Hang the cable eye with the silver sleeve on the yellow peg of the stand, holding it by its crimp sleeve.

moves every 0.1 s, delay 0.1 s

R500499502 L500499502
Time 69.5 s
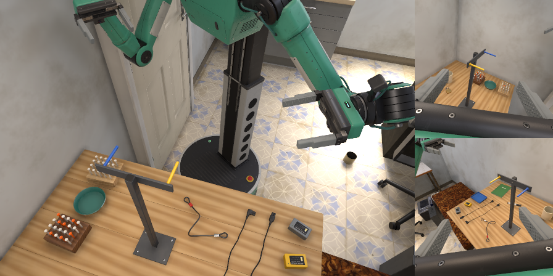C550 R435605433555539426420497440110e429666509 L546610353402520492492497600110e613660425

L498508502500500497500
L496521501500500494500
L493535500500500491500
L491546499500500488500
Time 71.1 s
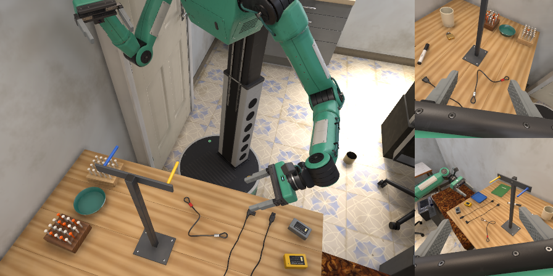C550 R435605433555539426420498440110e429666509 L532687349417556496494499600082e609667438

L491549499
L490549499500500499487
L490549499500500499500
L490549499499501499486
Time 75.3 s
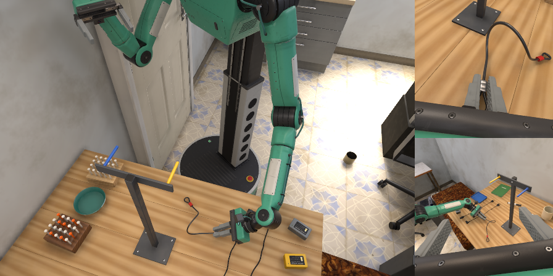C550 R435605433555539426420498440110e429666509 L509750348419559498498500600012e576681430

L500460502
L500476501
L500492501
hold
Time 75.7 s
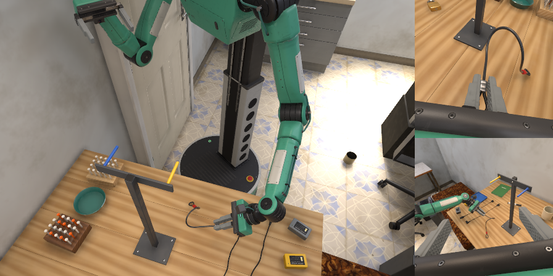C550 R435605434555539426420498440110e429666509 L509737348419558498498500600012e583680434

hold
hold
hold
hold
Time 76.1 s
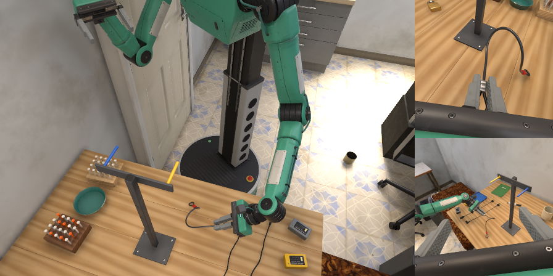C550 R435605433555539426420497440110e429666509 L509737348419558498498500600012e583680434

L500499501
hold
hold
L499491502495502500500
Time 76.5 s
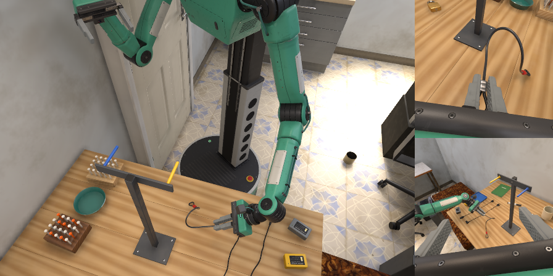C550 R435605433555539426420498440110e429666509 L509737348419558498498500600012e583680434

L497482502491504500500
L496475504487505500500
L495470505484507500500
L493468507483507499500
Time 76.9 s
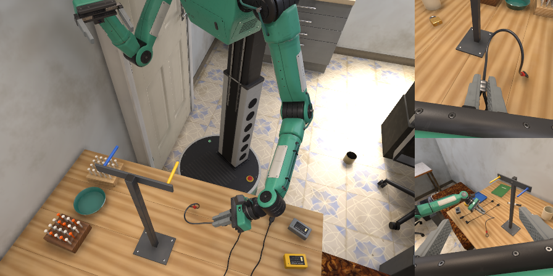C550 R435605433555539426420498440110e429666509 L508729349419558494505516599012e586680436

L492468507484507499500
L491468509484507499500
L491468509483507498500
L491468510483507498500
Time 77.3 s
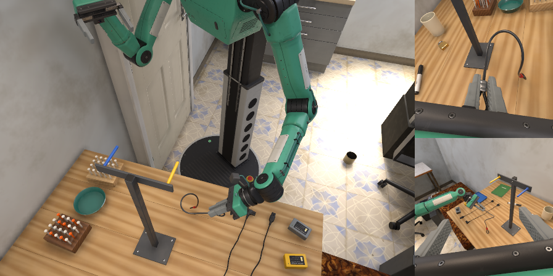C550 R435605433555539426420498440110e429666509 L504715351420558488516540590012e590679440

L490468511483507498500
L490469512484506497500
L489469512484506497500
L489469512483506497500
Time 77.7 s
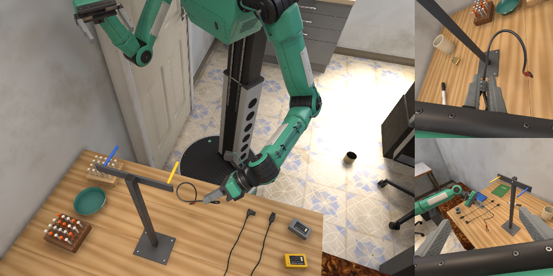C550 R435605433555539426420498440110e429666509 L500702355421558481527561575012e595677443

L489470511483506496500
L488470511484506495500
L488470512484506495500
L488471511484506495500
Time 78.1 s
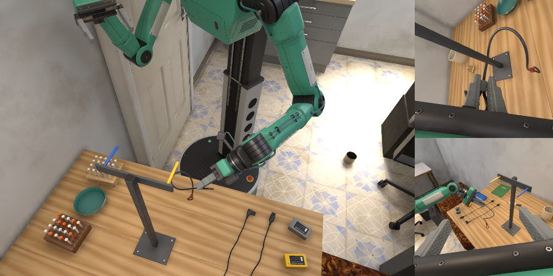C550 R435605433555539426420498440110e429666509 L495688360423558473538575554012e597676443

L488472511484506494500
L488473510484506493500
L488473509485506493500
L488474508485506493500
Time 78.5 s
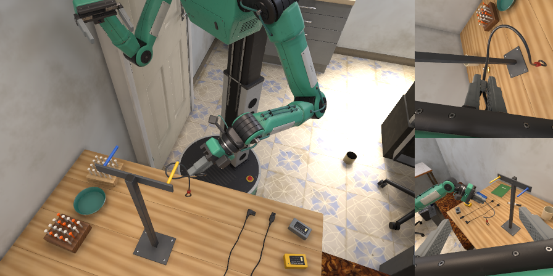C550 R435605433555539426420498440110e429666509 L489677364426558466550581531012e597675439

L488475507484506493500
L488476505485506493500
L489477504485506492500
L489478502485506491500
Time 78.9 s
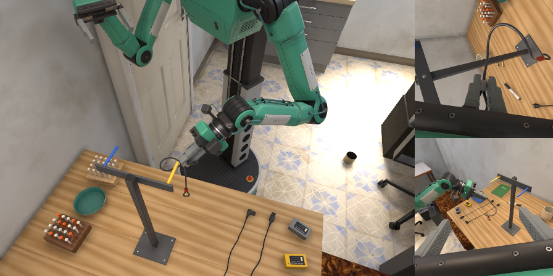C550 R435605433555539426420497440110e429666509 L484666366429558459561579507012e596674431

L489479500486506491500
L491482499487505492500
L493485499489505493500
L494488499491504494500
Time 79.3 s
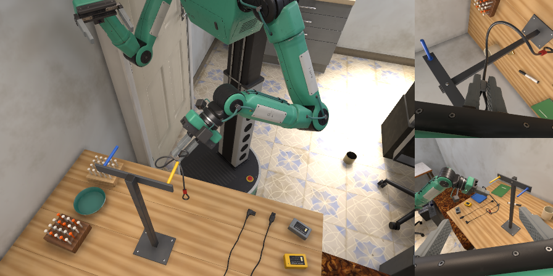C550 R434605433555539426420498440110e429666509 L479658365434558453571569485012e592671420

L496491499493503496500
L498494500496501498500
hold
hold
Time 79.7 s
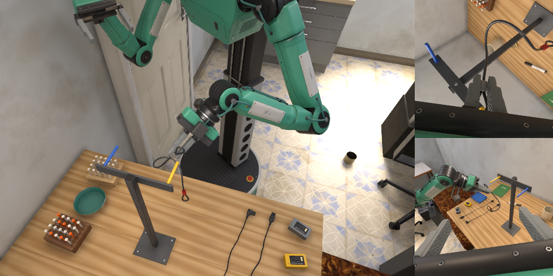C550 R435605433555539426420498440110e429666509 L477655364435557450574564477012e591669415

hold
hold
hold
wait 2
L500500495
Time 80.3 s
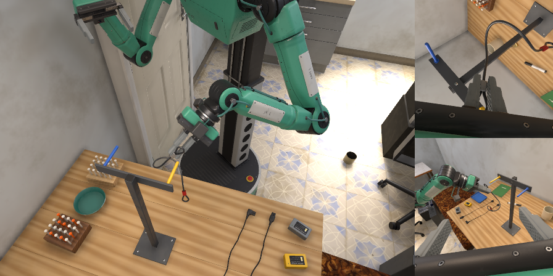C550 R435605433555539426420498440110e429666509 L478655364435557450574564477012e591669415

L500501489
L499501486
L497501484
L496499485
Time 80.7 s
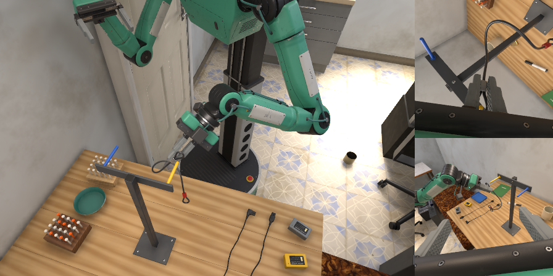C550 R435605433555539426420498440110e429666509 L477656359435557450574564478012e590668413

L496499487
L495499487
L495498486
L496499487
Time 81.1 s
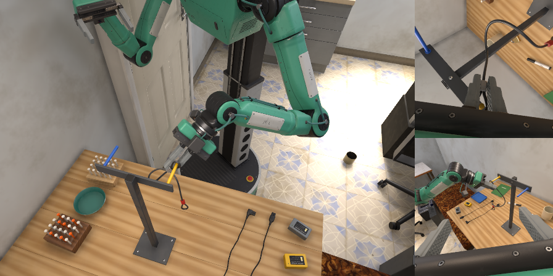C550 R435605433555539426420497440110e429666509 L475656352435557450574564478012e588667409

L497499490
L497499493
L498499495
L499499498
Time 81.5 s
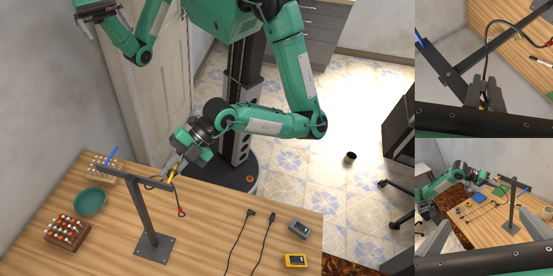C550 R435605433555539426420498440110e429666509 L473656346435557450574564478011e586666406

hold
hold
hold
hold
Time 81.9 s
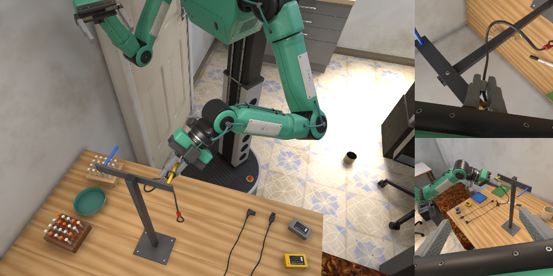C550 R435605433555539426420498440110e429666509 L473657346435557450574564477012e585666406

hold
L500499503
hold
hold
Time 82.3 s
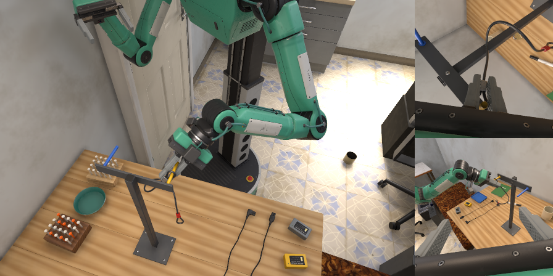C550 R435605433555539426420498440110e429666509 L473657346435557450574564477012e585666406

hold
L500499502500500500539
hold
hold
hold
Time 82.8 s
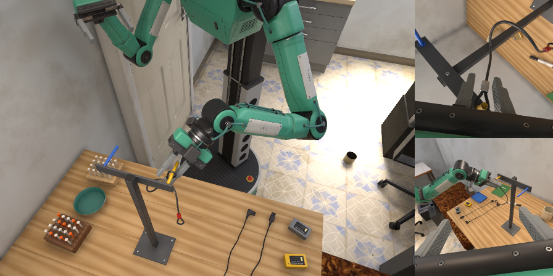C550 R435605433555539426420498440110e429666509 L473657346435557450574564478039e585666406

hold
hold
L502498505
L504498511
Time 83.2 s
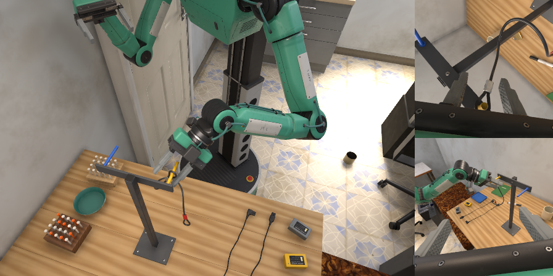C550 R435605433555539426420498440110e429666509 L473657346435557450574564478051e585666406

L506498520
L508498528
L510499535
L511500540
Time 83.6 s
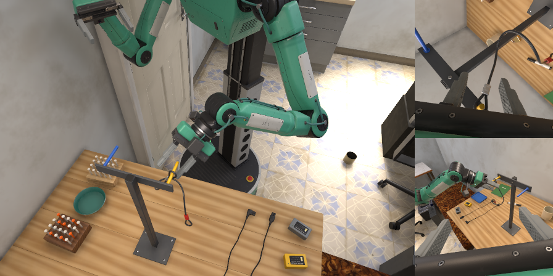C550 R435605433555539426420498440110e429666509 L475656353435557450574564478051e588668410

L510500538e511504518
L509500530
L506500519
L502500508
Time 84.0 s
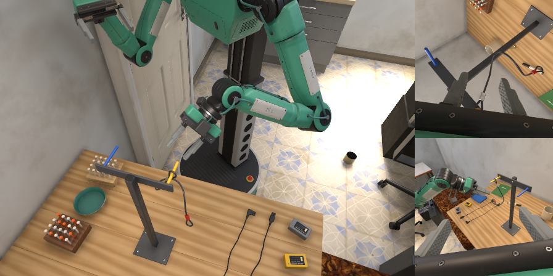C550 R435605434555539426420497440110e429666509 L480657369435557450574564478051e594670419

hold
hold
L500498502
hold
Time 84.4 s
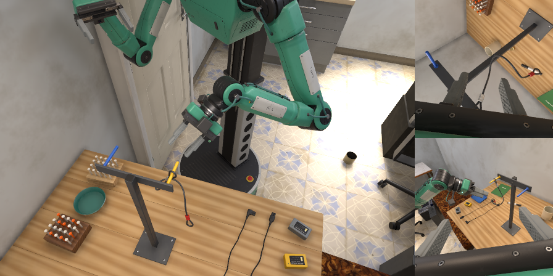C550 R435605433555539426420498440110e429666509 L480657370435557450574564478051e594670420

hold
hold
hold
hold
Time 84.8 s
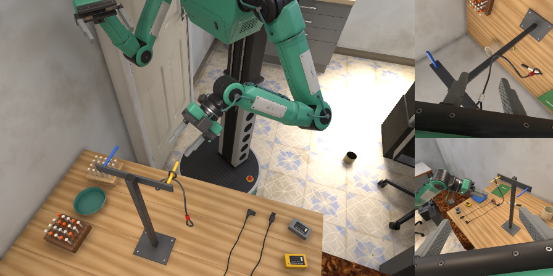C550 R435605433555539426420497440110e429666509 L481657371435557450574564478051e594670420

hold
hold
hold
hold
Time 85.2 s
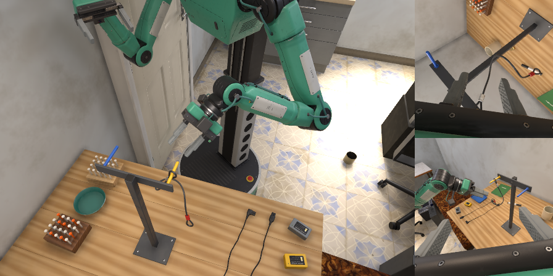C550 R435605433555539426420498440110e429666509 L480657370435557450574564478051e594670420

hold
hold
hold
hold
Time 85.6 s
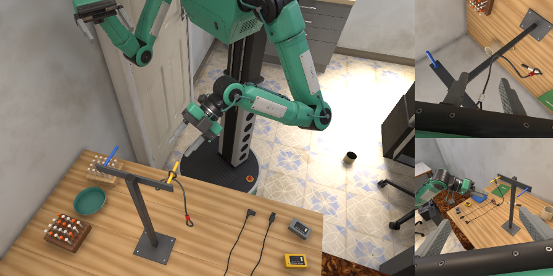C550 R435605433555539426420498440110e429666509 L480657370435557450574564478051e594670420

done
